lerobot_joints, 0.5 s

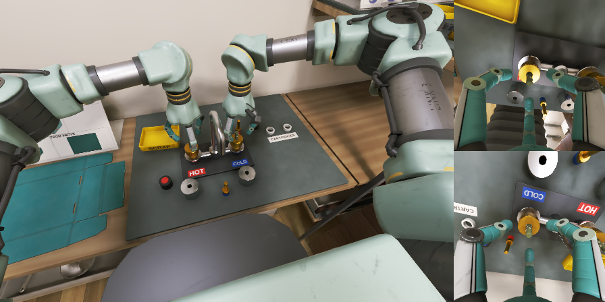R joints 108 32 -113 99 -103 89 142, 510 -160 1019, -1 0 -100, 28 96 0, 63, tips 0 -40 146, 34 20 146, -34 20 147. L joints 94 12 -91 86 129 -109 -120, 510 -1 1023, -1 0 -100, 65 -76 -1, 64, tips 0 40 147, 34 -20 147, -34 -20 147. Torso joints 412. Base. Head -14 51. Camera 102 -20 1441, 61 -16 -78, -25 -97 0
{"right_j1.pos": 107.6, "right_j2.pos": 31.8, "right_j3.pos": -112.7, "right_j4.pos": 98.6, "right_j5.pos": -102.7, "right_j6.pos": 89.3, "right_j7.pos": 141.7, "right_grip.pos": 44, "right_thumb_x.pos": 0.0, "right_thumb_y.pos": -39.5, "right_thumb_z.pos": 146.5, "right_index_x.pos": 34.4, "right_index_y.pos": 19.7, "right_index_z.pos": 146.2, "right_middle_x.pos": -34.2, "right_middle_y.pos": 20.0, "right_middle_z.pos": 146.5, "left_j1.pos": 94.1, "left_j2.pos": 11.5, "left_j3.pos": -91.3, "left_j4.pos": 86.4, "left_j5.pos": 129.3, "left_j6.pos": -109.4, "left_j7.pos": -119.7, "left_grip.pos": 45, "left_thumb_x.pos": 0.0, "left_thumb_y.pos": 39.7, "left_thumb_z.pos": 146.6, "left_index_x.pos": 34.3, "left_index_y.pos": -20.0, "left_index_z.pos": 146.6, "left_middle_x.pos": -34.4, "left_middle_y.pos": -20.1, "left_middle_z.pos": 146.6, "t1.pos": 411.5, "forward.pos": 0.0, "left.pos": 0.0, "turn_left.pos": 0.0, "pan.pos": -14.4, "tilt.pos": 50.6}

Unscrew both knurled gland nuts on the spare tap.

{"right_j1.pos": 102.4, "right_j2.pos": 31.8, "right_j3.pos": -112.8, "right_j4.pos": 98.9, "right_j5.pos": -106.7, "right_j6.pos": 85.9, "right_j7.pos": 155.1, "right_grip.pos": 45, "right_thumb_x.pos": 0.0, "right_thumb_y.pos": -39.7, "right_thumb_z.pos": 146.5, "right_index_x.pos": 34.5, "right_index_y.pos": 19.8, "right_index_z.pos": 146.2, "right_middle_x.pos": -34.4, "right_middle_y.pos": 19.7, "right_middle_z.pos": 146.5, "left_j1.pos": 88.8, "left_j2.pos": 11.5, "left_j3.pos": -91.7, "left_j4.pos": 86.6, "left_j5.pos": 122.6, "left_j6.pos": -106.7, "left_j7.pos": -120.6, "left_grip.pos": 45, "left_thumb_x.pos": 0.0, "left_thumb_y.pos": 39.8, "left_thumb_z.pos": 146.5, "left_index_x.pos": 34.0, "left_index_y.pos": -19.8, "left_index_z.pos": 146.6, "left_middle_x.pos": -34.5, "left_middle_y.pos": -20.2, "left_middle_z.pos": 146.6, "t1.pos": 411.6, "forward.pos": 0.0, "left.pos": 0.1, "turn_left.pos": 0.0, "pan.pos": -14.3, "tilt.pos": 50.6}
